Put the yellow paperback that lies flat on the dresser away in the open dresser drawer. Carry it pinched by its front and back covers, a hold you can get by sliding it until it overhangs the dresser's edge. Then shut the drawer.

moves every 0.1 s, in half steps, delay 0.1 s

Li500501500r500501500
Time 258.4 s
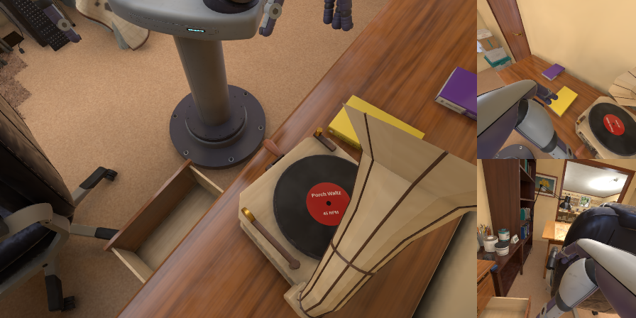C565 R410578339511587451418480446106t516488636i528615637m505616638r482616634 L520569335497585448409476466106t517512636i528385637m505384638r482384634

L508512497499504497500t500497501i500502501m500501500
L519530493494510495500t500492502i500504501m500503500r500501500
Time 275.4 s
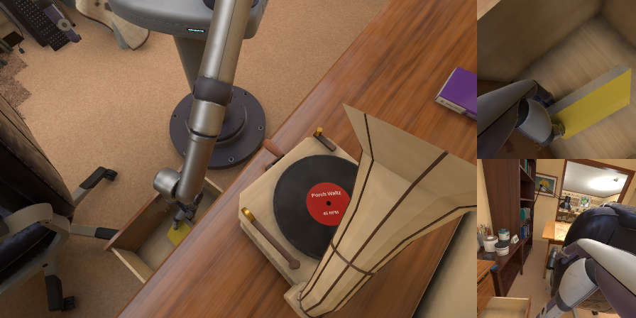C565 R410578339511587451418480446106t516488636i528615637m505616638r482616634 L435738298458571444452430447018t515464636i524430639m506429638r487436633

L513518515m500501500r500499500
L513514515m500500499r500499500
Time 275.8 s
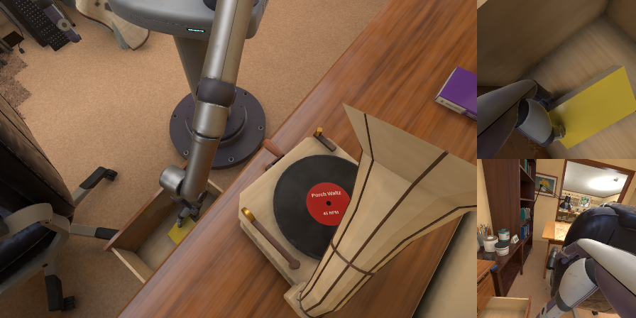C565 R410578339511587451418480446106t516488636i528615637m505616638r482616634 L438742301458571444452430447023t515467637i524427639m505428638r487434633

L519504520t501517500i501486499m500486500
L521500521t501519500i502481499m500485500r499485500
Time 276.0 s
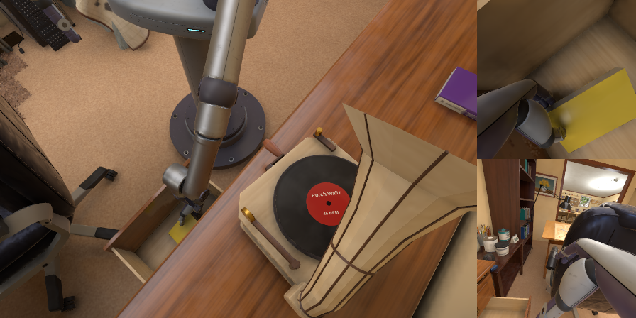C565 R410578339511587451418480446106t516488636i528615637m506616638r482616634 L440743303458571444452430447038t516475637i525420638m506420638r486425634

L518500522t501511500i502484499m500492500r499488500
L514498518i501490499r499490500
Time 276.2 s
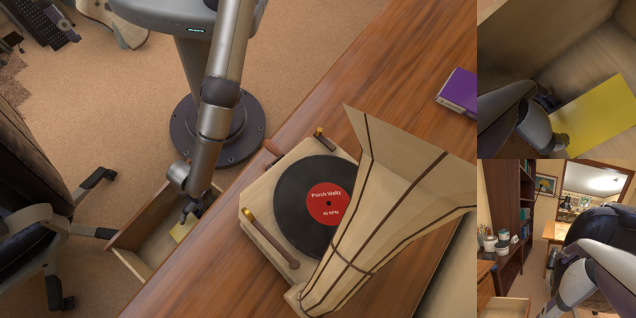C565 R410578339511587451418480446106t516488636i528615637m505616638r482616634 L442743306458571444452430448059t516485637i526408637m505411638r485417634

L512500512i500502500
L506500507t500499500i499505501r500498500
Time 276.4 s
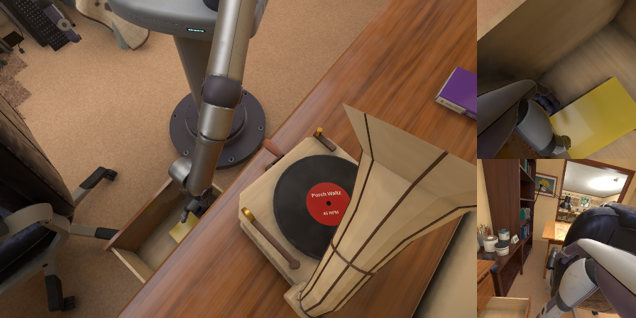C565 R410578339511587451418480446106t516488636i528615637m506616638r482616634 L444742307458571443452430447060t517486637i526406637m505412638r485412634

Li499507501
L500500500
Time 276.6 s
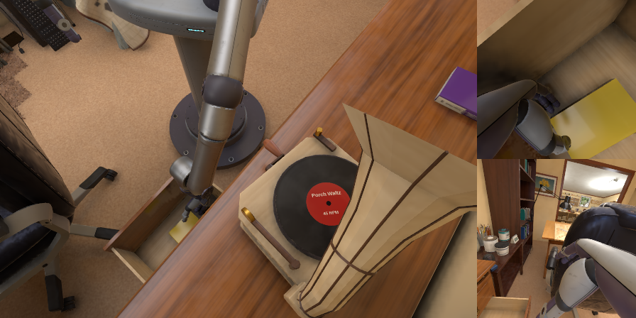C565 R410578339511587451418480446106t516488636i528615637m505616638r482616634 L444742307458571444452430447057t517485637i526411638m506412638r485412634

hold
L500498500
L500488500
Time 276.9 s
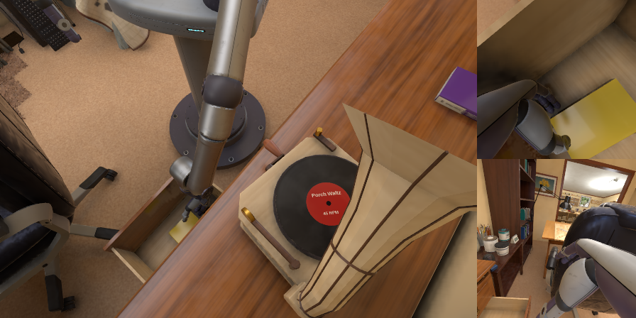C565 R410578339511587451418480446106t516488636i528615637m506616638r482616634 L444743307458571444452430447056t517485637i526413638m506412638r485412634

L500474500t500499500i500501500
L499456497
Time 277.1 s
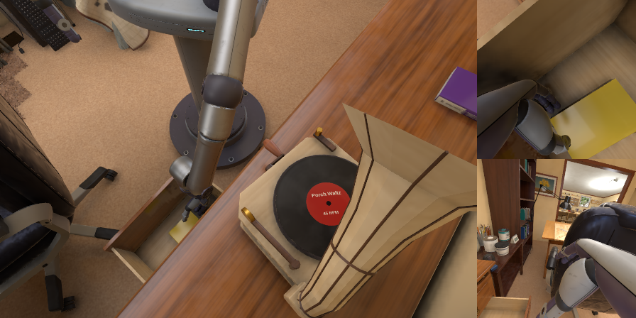C565 R410578339511587451418480446106t516488636i528615637m505616638r482616634 L444742307458571444452430447056t517485637i526413638m506412638r485412634

L495442496t500498500i500503500m500503500r500503500
L489424490t500497500i500502500m500502500
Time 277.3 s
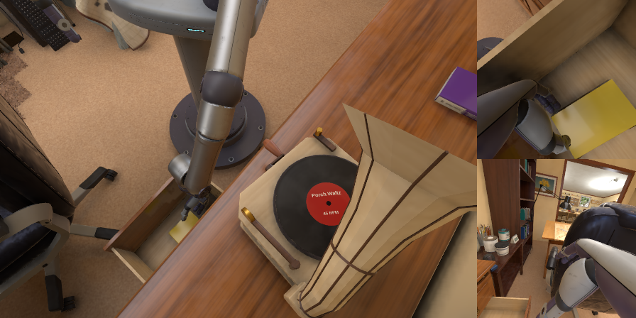C565 R410578339511587451418480446106t516488636i528615637m506616638r482616634 L444735307458571443452430448055t517484637i526413638m506412638r485412634

L483410483t500491499i500505499m500503499r500505500
L483404481t500496500i500503500m500504500
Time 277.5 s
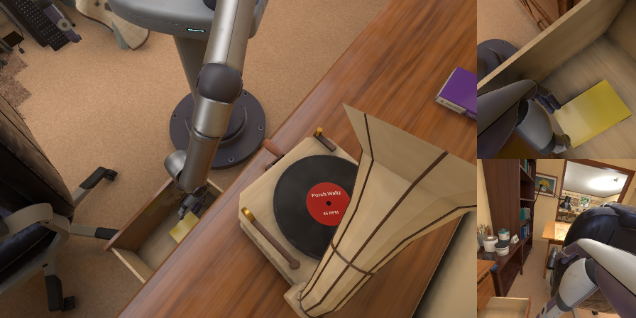C565 R410578339511587451418480446106t516488636i528615637m506616638r482616634 L442726306458571443452430448051t517482637i526415638m505414638r485414634

L485400484t500494500i500505500m500503500r501506500
L488402492t500501500i500501500m500501500r500502500
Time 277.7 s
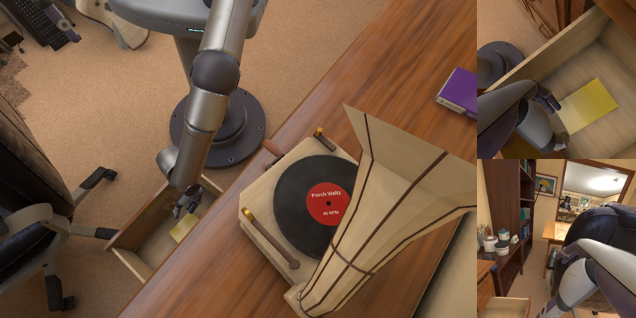C565 R410578339511587451418480446106t516488636i528615637m506616638r482616634 L441715304458571443452430447044t517478636i525418638m505417638r485417634

L485406499502496501500t500497500i500504500m500505500r500505500
L466428515505482498500t500497500i500504500r500505500
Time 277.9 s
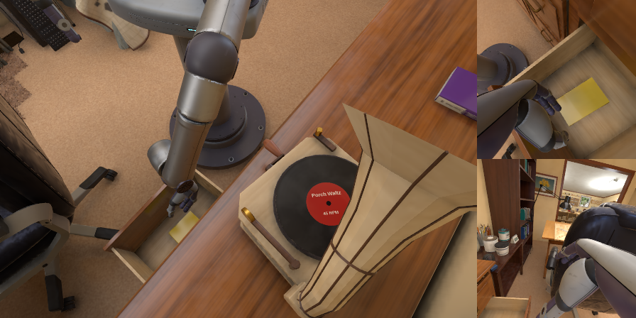C565 R410578339511587451418480446106t516488636i528615637m506616638r482616634 L439704303459571443452430447042t517477637i525419638m505417638r486419634

L444452529509468495500
L427476543513460495500t500497500i500504500m500505500r500505500
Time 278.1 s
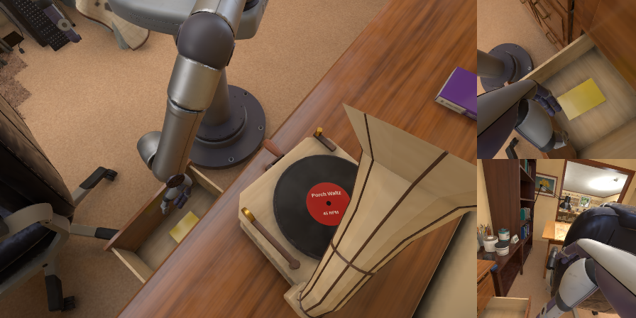C565 R409578339511587451418480446106t516488636i528615637m506616638r482616634 L435697306465573442456432441037t517475637i525422638m506421638r486423634

L420492553514456498500t500497500i500504500m500505500r500505500
L420514562518458500500t500497500i500504500m500505500r500505500
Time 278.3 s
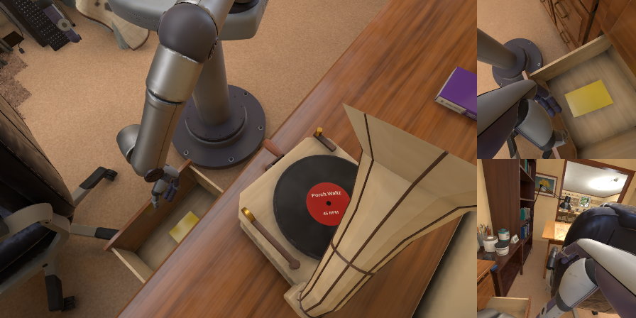C565 R410578339511587451418480446106t516488636i528615637m506616638r482616634 L427695311476577440466436432033t517474637i525424638m506424638r486426634

L432534561518462500500t499496500i500504500m500505500r500505500
L448558555511470496500t499496500i500504500m500505500r500505500
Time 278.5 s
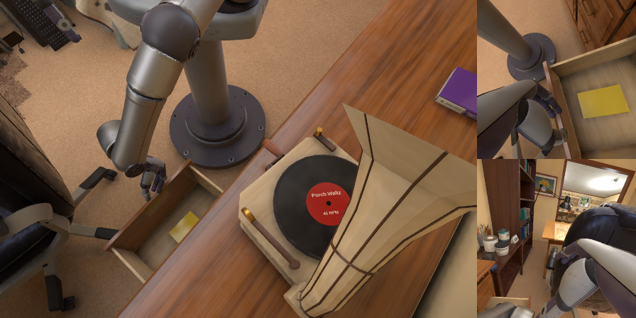C565 R410578339511587451418480446106t516488636i528615637m505616638r482616634 L419697318485581443477441423028t517472637i524427638m505427638r486429634

L463576551501476489500t500496500i500504500m500505500r500505500
L482578549488480479500t500496500i500504500m500505500r500505500
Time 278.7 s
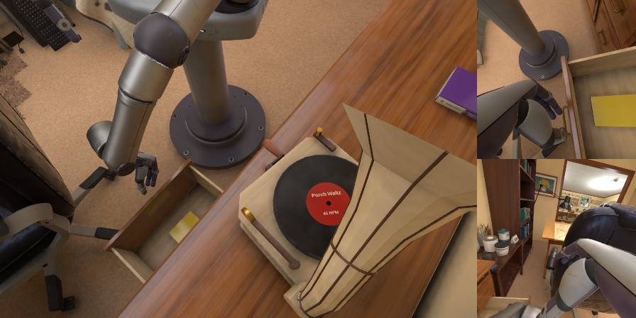C565 R410578339511587451418480446106t516488636i528615637m506616638r482616634 L414705324494583444484444419023t516469637i524430638m505430638r487432634

L495566548479486470500t500496500i500504500m500505500r500505500
L510548549472490465500t500496500i500504500m500505500r500505500
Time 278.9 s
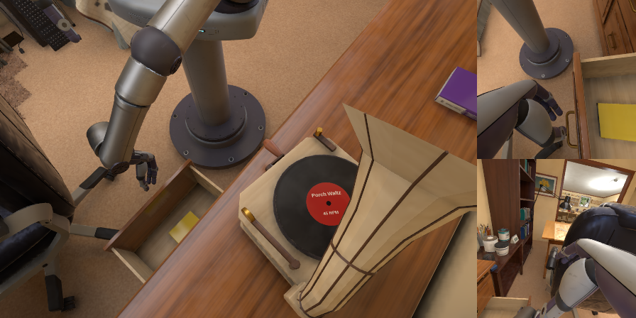C565 R410578339511587451418480446106t516488636i528615637m506616638r482616634 L414711327503581441485442420019t517468637i524431638m506433638r487434634

L521530545468492465500t500496500i500504500m500505500r500505500
L521516534472494471500t500496500i500504500m500505500r500505500
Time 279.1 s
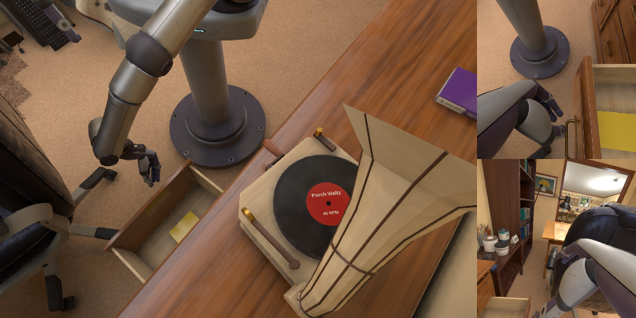C565 R410578339511587451418480446106t516488636i528615637m506616638r482616634 L416717334518570431478435427012t517464637i524434638m505437638r487438634

L518506524479496479500t500496500i500504500m500505500r500504500
L510502511488498488500t500496500i500504500m500505500
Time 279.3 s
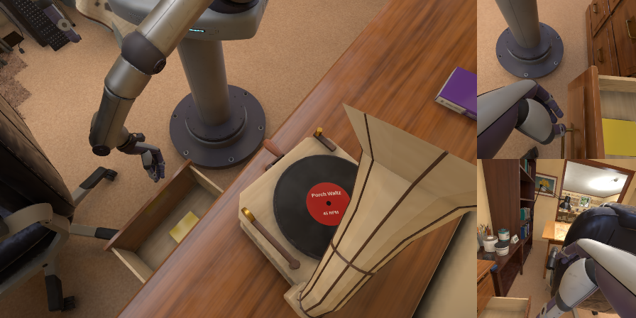C565 R410578339511587451418480446106t516488636i528615637m505616638r482616634 L418718337526561425473430434007t517462637i523437638m506440638r488441634

L503500504t500495500i500505500
Lt500495500i500505500
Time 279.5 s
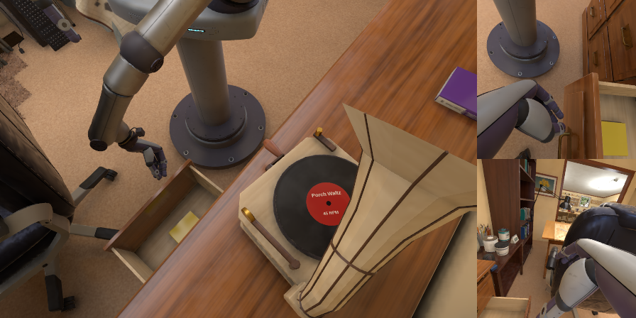C565 R410578339511587451418480446106t516488636i528615637m506616638r482616634 L419718337529557423471429436002t517460637i523439638m506443638r488443634

Lt500495500
L501500498t500496500
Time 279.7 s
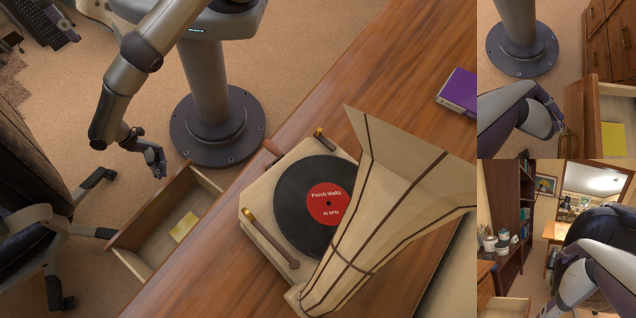C565 R410578339511587451418480446106t516488636i528615637m505616638r482616634 L419718338529557423471429436000t517457637i523442638m506444638r488443634

L507500494t501490497i500506498m500503499
L513500491t502479492i499513495m500506497
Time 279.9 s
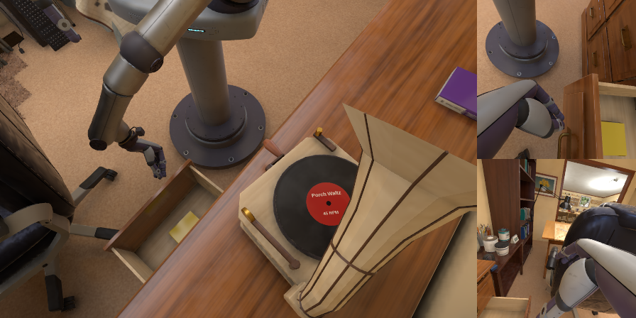C565 R410578339511587451418480446106t516488636i528615637m505616638r482616634 L420718337529557423471429436000t517455637i523442638m505444638r488443634

L518500484t503476489i499515493m500507496
L523500480t502485494i499510496m500504498
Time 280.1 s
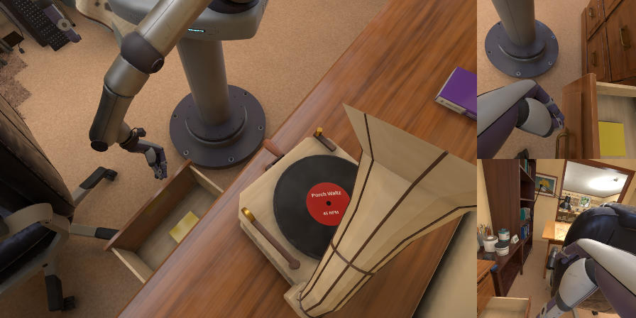C565 R410578339511587451418480446106t516488636i528615637m506616638r482616634 L421718336529557423471429436000t516453636i523443638m506445637r488443634

L529500476t501495497i500505498m500501499
L532500475t500501499i500502499m500499500
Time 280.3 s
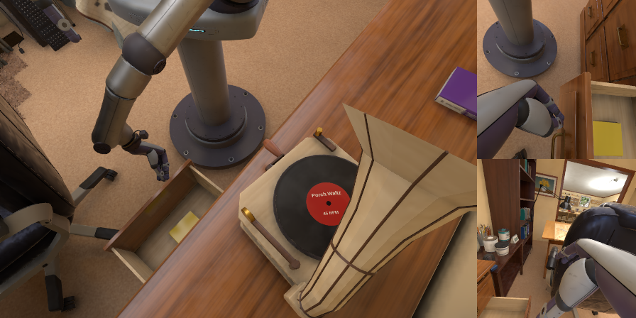C565 R410578339511587451418480446106t516488636i528615637m506616638r482616634 L424718334529557423471429436000t516452636i523443638m505445637r488443634

L539500468
L549500461
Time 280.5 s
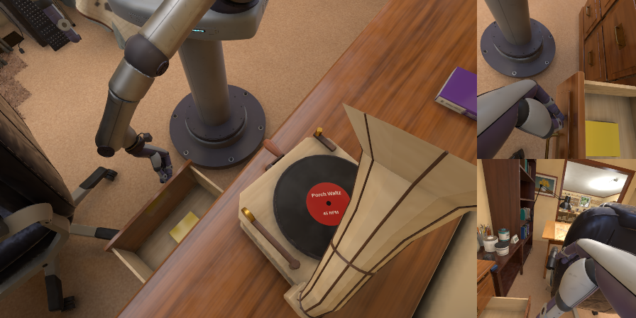C565 R409578339511587451418480446106t516488636i528615637m506616638r482616634 L428718331529557423471429436000t516455636i523443638m505445637r488443634

L554500455i500501500
L557500454m500501501
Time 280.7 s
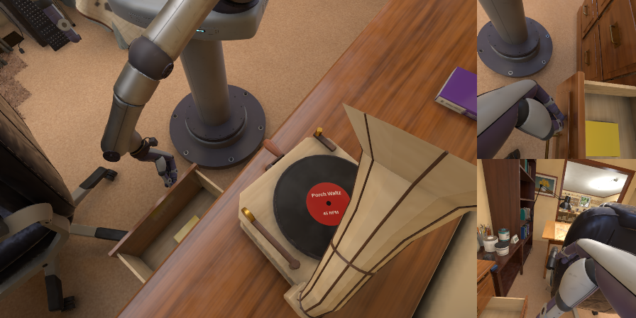C565 R410578339511587451418480446106t516488636i528615637m506616638r482616634 L433718326529558423471429436000t516455636i523443638m506445637r488443634

L558498452i500501500m500501500
L557500454
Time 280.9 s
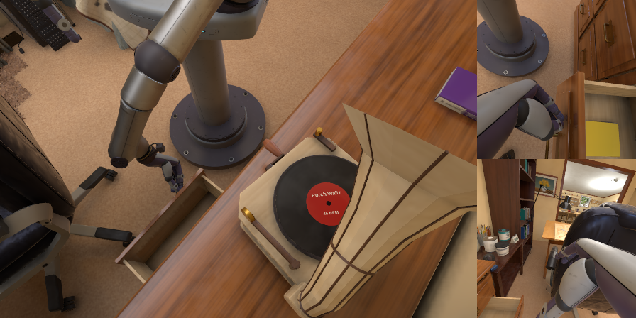C565 R410578339511587451418480446106t516488636i528615637m506616638r482616634 L438718322529558423471429436000t516455636i523443638m506445637r488443634

L557500454
L557500454
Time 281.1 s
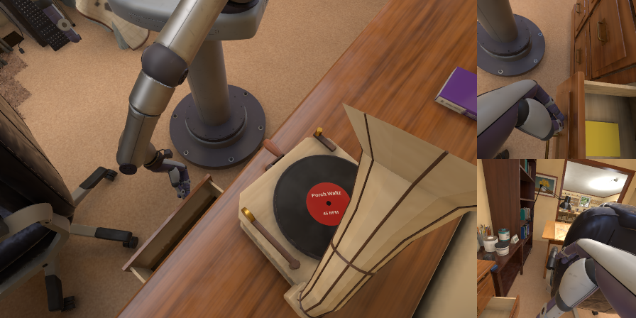C565 R410578339511587451418480446106t516488636i528615637m505616638r482616634 L446718316528558423471429436000t516455636i523443638m505445637r488443634

L558500452
L558500452
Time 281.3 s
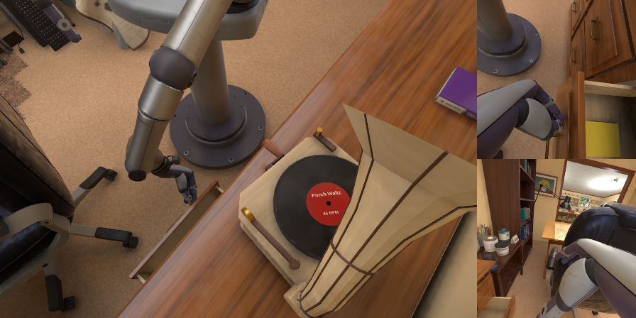C565 R410578339511587451418480446106t516488636i528615637m506616638r482616634 L450718312529558423471429436000t516455636i523444638m505445637r488443634

L556500456
L557498454
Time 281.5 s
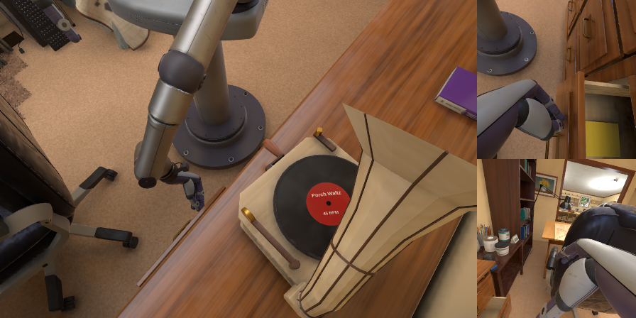C565 R410578339511587451418480446106t516488636i528615637m505616638r482616634 L458718306529558424471429436000t516455636i523444638m506445637r488443634

L557498454
L553500457i500502499
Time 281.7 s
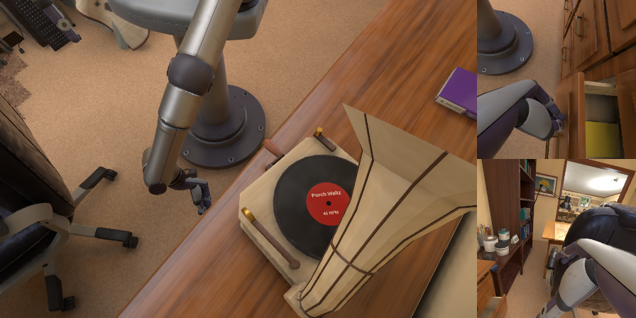C565 R410578339511587451418480446106t516488636i528615637m506616638r482616634 L464718301529558424471429436000t516455636i523443638m506445637r488443634

L544500463t500497500
L532500475498500499500
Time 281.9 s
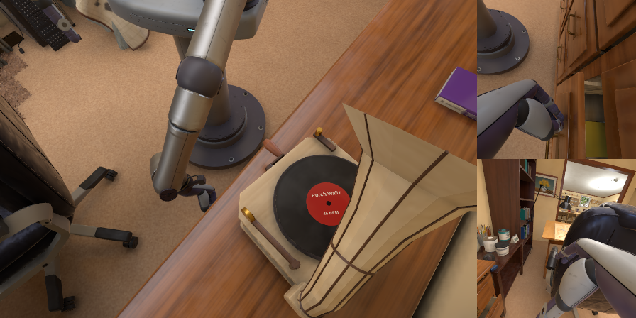C565 R410578339511587451418480446106t516488636i528615637m505616638r482616634 L470718296529558424471429436000t516455636i523444638m506445637r488443634

L521500483
L518500486
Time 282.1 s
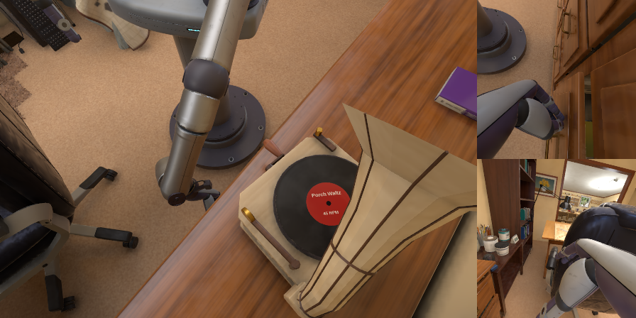C565 R410578339511587451418480446106t516488636i528615637m505616638r482616634 L473718294529557423471429436000t516455636i523443638m506445637r488443634

L512498488
L511498490
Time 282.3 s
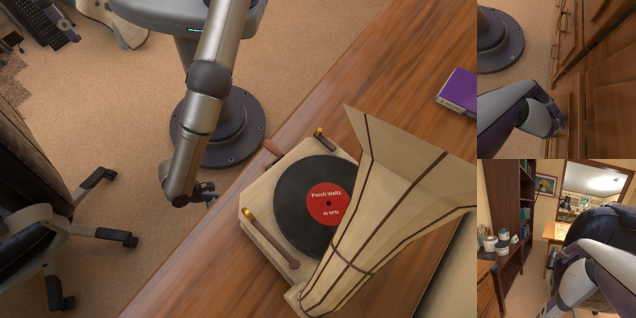C565 R410578339511587451418480446106t516488636i528615637m505616638r482616634 L474718293529557423471429436000t516455636i523443638m505445637r488443634

L511500490
L508500493
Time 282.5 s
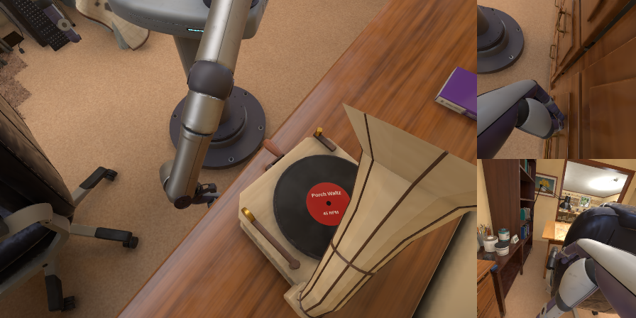C565 R410578339511587451418480446106t516488636i528615637m505616638r482616634 L476718292529557423471429436000t516455636i523443638m505445637r488443634

L507500494
hold
hold
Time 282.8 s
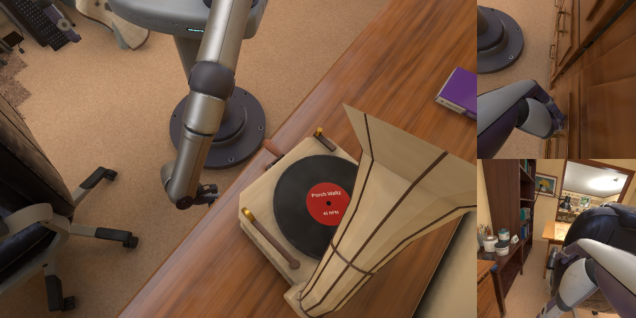C565 R409578339511587451418480446106t516488636i528615637m506616638r482616634 L476718292529558423471429436000t516455636i523444638m506445637r488443634

L497498501
L487494509t500499499i500501500m500499500r500499500
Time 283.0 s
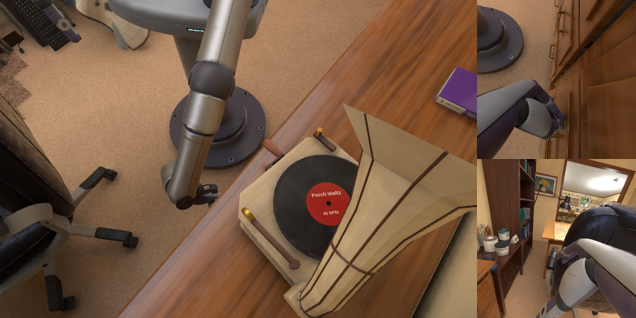C565 R410578339511587451418480446106t516488636i528615637m506616638r482616634 L476718292529557423471429436000t516455636i523443638m506445637r488443634

L472492522t500505500i501494501m500492501r499493500
L461486531t500503500i500496500m500495500r500496500
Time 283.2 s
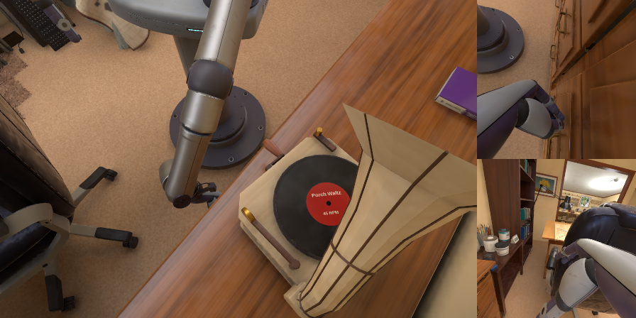C565 R410578339511587451418480446106t516488636i528615637m506616638r482616634 L473717294529557423471429436000t516456636i523442638m506443638r488441634

L454470536t500508500i501491500m500491500r499492500
R500500500 L451456539t501503501i500498500m500497500r500498500
